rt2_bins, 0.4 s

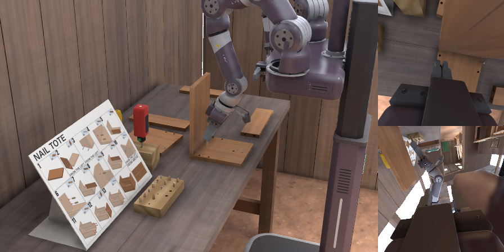R 207 -120 994, 0 100 -1, -100 0 -2, 49. L 327 164 857, 42 1 -91, -1 -100 -2, 6. Base. Camera -204 1730 1663, 33 -85 -42, -93 -36 0

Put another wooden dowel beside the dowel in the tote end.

0 128 128 128 128 128 128 121 122 47 126 127 128 129 255 128 128 128
